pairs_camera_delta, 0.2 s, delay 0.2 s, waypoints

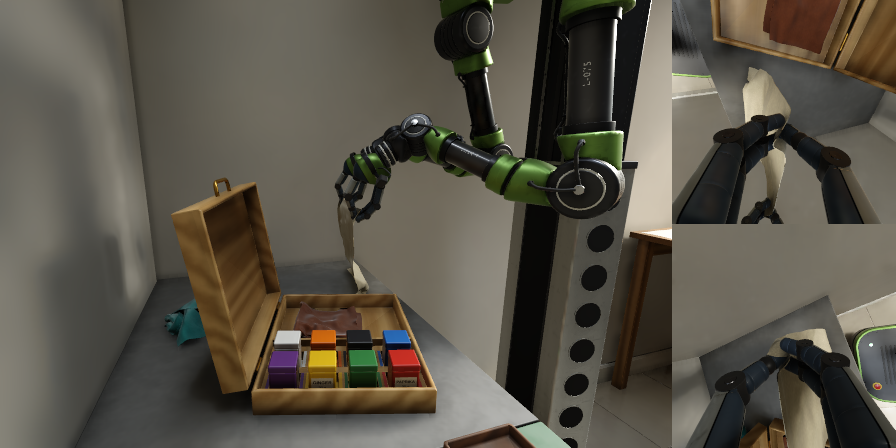R 27 -74 1090, -35 78 51, 93 35 10, 0, tips 0 -5 146, 12 4 147, -12 5 147. L 50 -26 878, -32 87 37, -94 -25 -22, 0, tips 0 3 146, 12 -8 147, -12 -6 147. Base. Camera 399, 0 -98 -22

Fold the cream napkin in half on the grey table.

R: position x=-21 y=+16 z=+1 rotation rx=-0.2 ry=+0.0 rz=-0.2 thumb thumb_x=+0 thumb_y=+17 thumb_z=-9 index index_x=+0 index_y=-14 index_z=-7 middle middle_x=+0 middle_y=-14 middle_z=-7 | L: position x=-20 y=+16 z=+1 rotation rx=+0.0 ry=+0.5 rz=+0.0 thumb thumb_x=+0 thumb_y=-18 thumb_z=-10 index index_x=+0 index_y=+15 index_z=-7 middle middle_x=+0 middle_y=+13 middle_z=-6 | base forward=+0 left=+0 turn_left=+0.0
